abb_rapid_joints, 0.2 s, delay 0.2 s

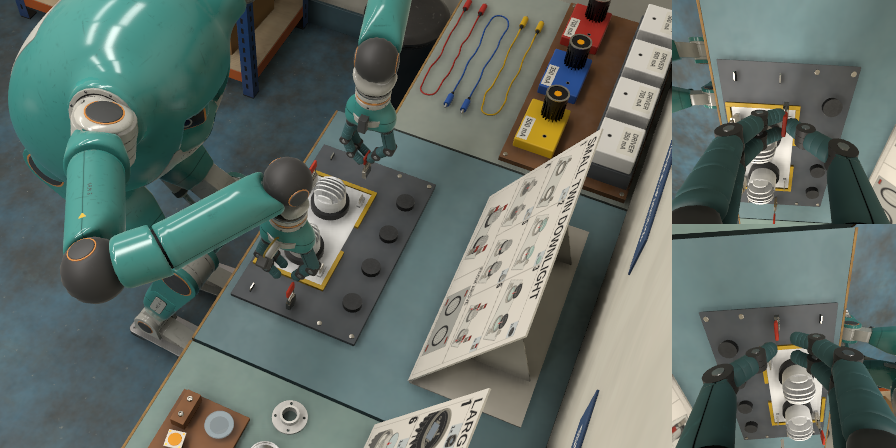R joints 120 89 -65 114 -72 99 56, 470 -272 89, -3 0 -100, -100 0 3, 13, tips 0 -16 145, 12 15 147, -12 14 146. L joints 149 48 -93 96 -63 84 76, 486 8 94, -3 0 -100, 100 1 -3, 0, tips 0 9 144, 12 -7 146, -12 -7 146. Torso joints 265. Base. Camera 878 -997 1347, -24 54 -81, 90 43 2
T_ROB_R: MoveAbsJ [120.1,88.8,-65.3,113.6,-72.0,99.5,55.5], vmax, fine, tool0;
T_ROB_R: g_MoveTo 13.4;
T_ROB_R: Set_thumb [0.0,-15.9,145.2];
T_ROB_R: Set_index [11.5,14.8,146.5];
T_ROB_R: Set_middle [-11.5,14.5,146.5];
T_ROB_L: MoveAbsJ [148.5,47.6,-93.2,95.6,-62.7,83.8,75.9], vmax, fine, tool0;
T_ROB_L: g_MoveTo 0.0;
T_ROB_L: Set_thumb [0.0,8.7,144.1];
T_ROB_L: Set_index [11.5,-6.7,146.1];
T_ROB_L: Set_middle [-11.5,-7.4,145.8];
Set_torso [264.9];
Set_base [0.0,0.0,0.0];

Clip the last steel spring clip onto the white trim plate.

T_ROB_R: MoveAbsJ [118.6,89.3,-65.7,113.0,-74.1,98.2,53.7], vmax, fine, tool0;
T_ROB_R: g_MoveTo 13.6;
T_ROB_R: Set_thumb [0.0,-16.0,145.0];
T_ROB_R: Set_index [11.5,14.0,146.5];
T_ROB_R: Set_middle [-11.5,13.8,146.4];
T_ROB_L: MoveAbsJ [147.1,40.0,-93.0,87.0,-62.2,84.4,75.4], vmax, fine, tool0;
T_ROB_L: Set_thumb [0.0,-16.8,128.3];
T_ROB_L: Set_index [11.5,13.8,134.6];
T_ROB_L: Set_middle [-11.5,12.9,135.1];
Set_base [-0.2,0.1,0.0];
